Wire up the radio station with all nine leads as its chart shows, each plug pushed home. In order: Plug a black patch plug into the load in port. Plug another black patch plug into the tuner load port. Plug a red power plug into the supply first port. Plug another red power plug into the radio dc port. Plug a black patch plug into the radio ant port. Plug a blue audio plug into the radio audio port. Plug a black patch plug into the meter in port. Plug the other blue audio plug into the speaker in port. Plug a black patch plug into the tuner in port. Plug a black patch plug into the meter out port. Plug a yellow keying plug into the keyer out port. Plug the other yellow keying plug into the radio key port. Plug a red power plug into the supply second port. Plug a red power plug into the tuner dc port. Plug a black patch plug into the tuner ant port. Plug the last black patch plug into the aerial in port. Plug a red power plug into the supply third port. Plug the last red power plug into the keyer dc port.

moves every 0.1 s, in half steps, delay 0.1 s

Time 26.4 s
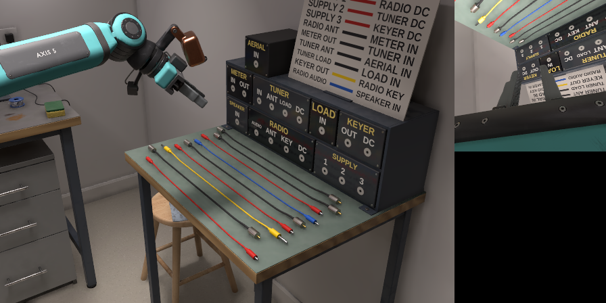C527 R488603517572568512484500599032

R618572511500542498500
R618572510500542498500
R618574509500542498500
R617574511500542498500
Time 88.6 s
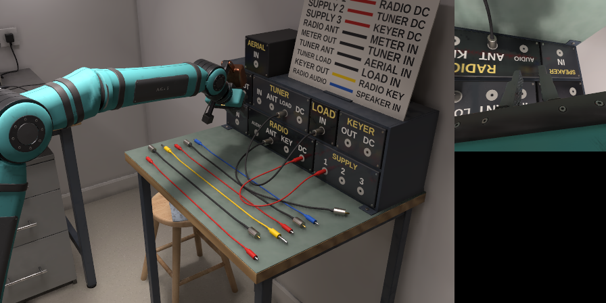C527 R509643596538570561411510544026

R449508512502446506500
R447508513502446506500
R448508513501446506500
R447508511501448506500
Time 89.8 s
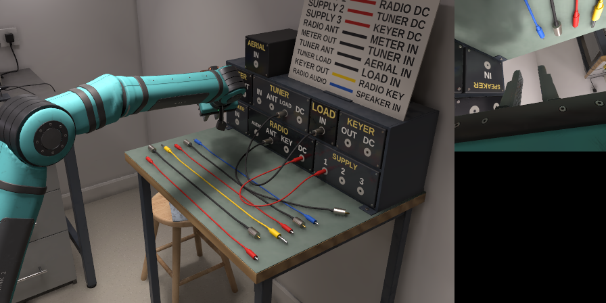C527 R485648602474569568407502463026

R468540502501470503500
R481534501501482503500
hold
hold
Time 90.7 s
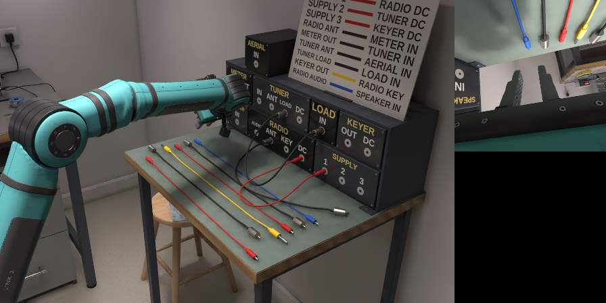C527 R479654603460568561417500445026

R475574534
R476586532
R481576521
R486558514
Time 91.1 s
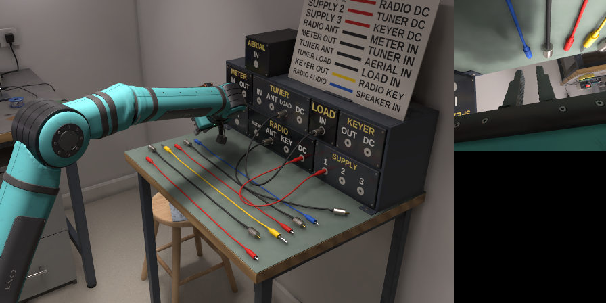C527 R477664607459568561417500445020

R493534507
R496516502
hold
hold
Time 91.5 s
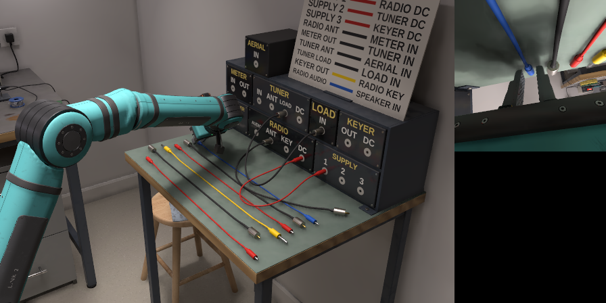C527 R475671610460568561417500445020

hold
hold
R501498498500500500479
hold
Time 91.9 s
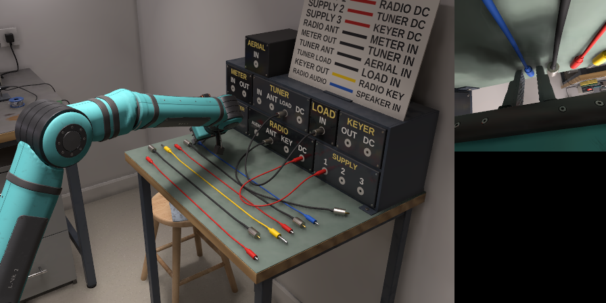C527 R475672609460568561417500445019

hold
hold
R501480498500502500500
R504450498500508500500
R512434496500518500500
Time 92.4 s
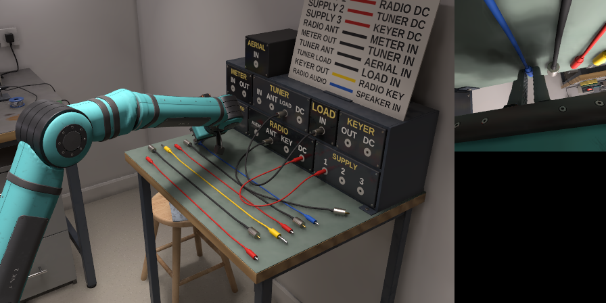C527 R475671610460568561417500445010

R523436494500532500500
R532456494500542500500
R538472494501550498500
R539484492501552498500
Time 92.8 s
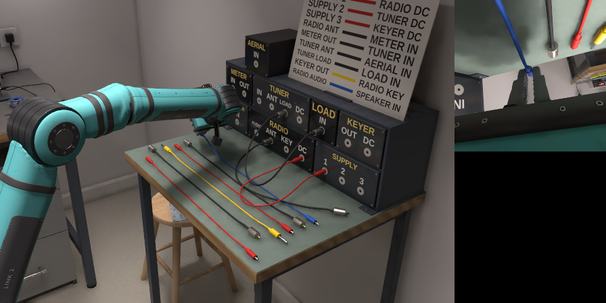C527 R478663609468568566410499456010

R540486492501552498500
R541488490501552498500
R542490490500552498500
R541488489500552498500
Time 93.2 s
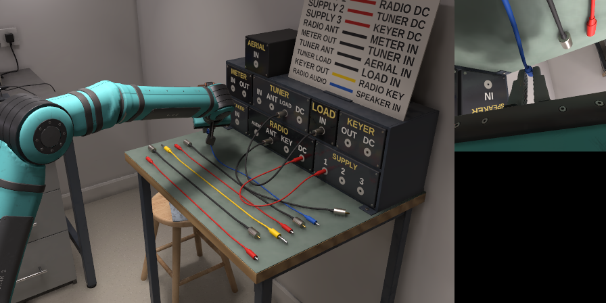C527 R484661608487568572402500482010

R540490488500552500500
R540488490500552500500
R540488489500554498500
R539490488500554498500
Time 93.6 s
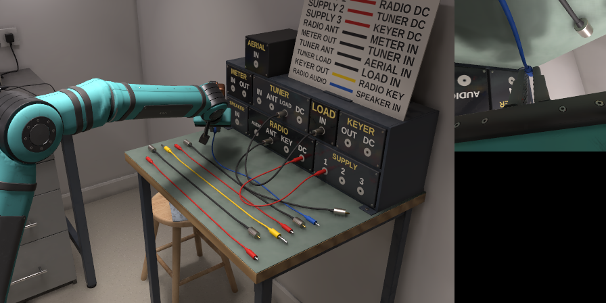C527 R491660607507568573401500510010

R538488487502552498500
R540488486501552498500
R539488485502552499500
R539488484500552500500
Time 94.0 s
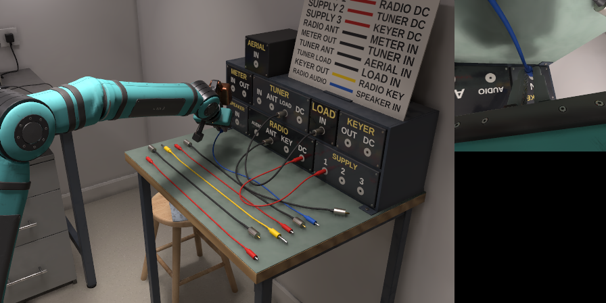C527 R497659605527568568407500537010

R539488483500552500500
R538488483502554499500
R541488482502554499500
R543496487502552499500
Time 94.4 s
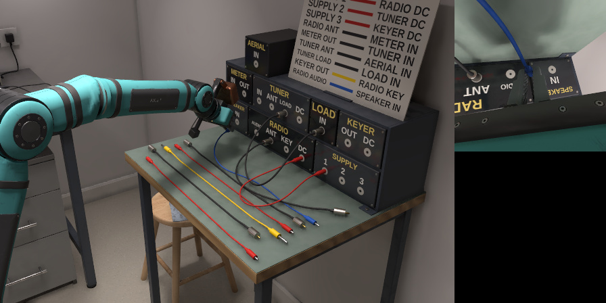C527 R503658603545569558421500561010

R553512496500548497500
R557528505499540499500
R556538514
R542534514500514500500
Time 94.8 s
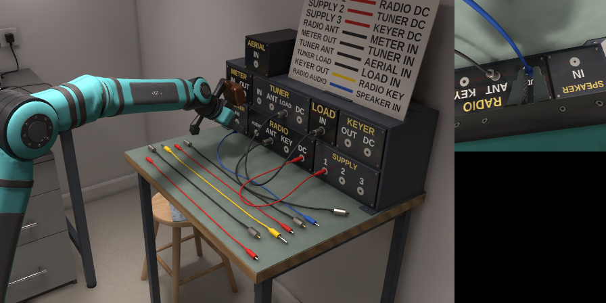C527 R510659602558568544439500579010

R526522508
hold
hold
hold
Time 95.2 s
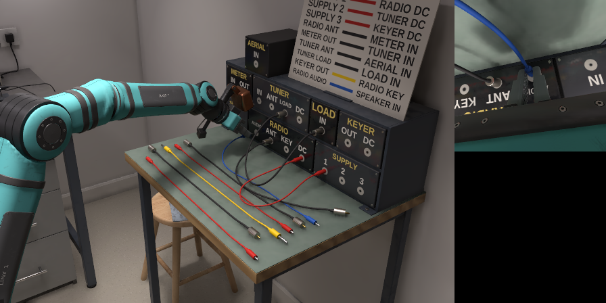C527 R516664604561568540444501583010

R506498502
R511498505
R514496507
R514496507
R514494507
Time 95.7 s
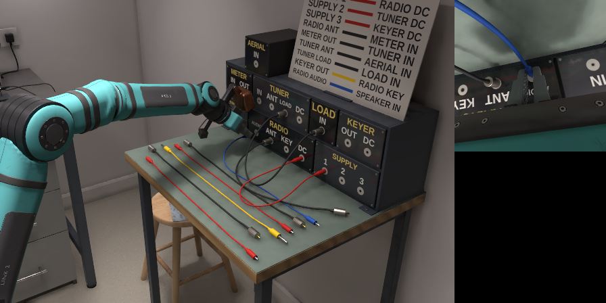C527 R517664605561568540444500583010

R516496508
R518498509
R519500511
R521500512
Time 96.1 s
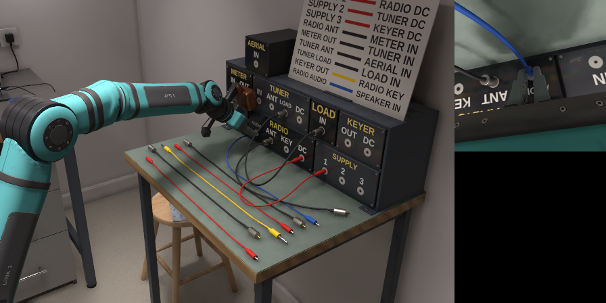C527 R519664606561568540444501583010

R521502512
hold
hold
R508500503
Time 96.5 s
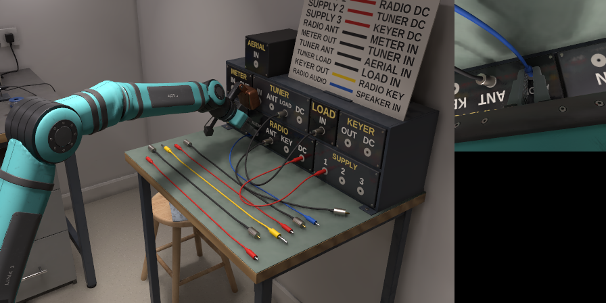C527 R521664608560569540444501583010

R503498499
hold
hold
hold
R499496497500500500500
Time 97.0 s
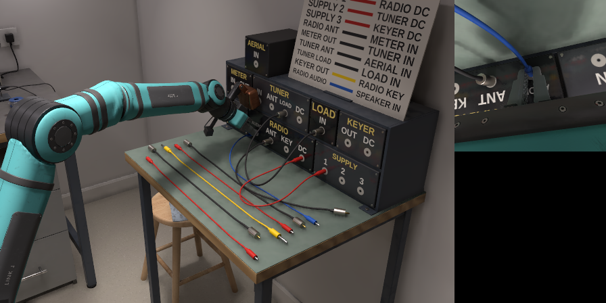C527 R521664608560569540444500583010

hold
hold
hold
R499496497
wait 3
R499496497500500500521
hold
hold
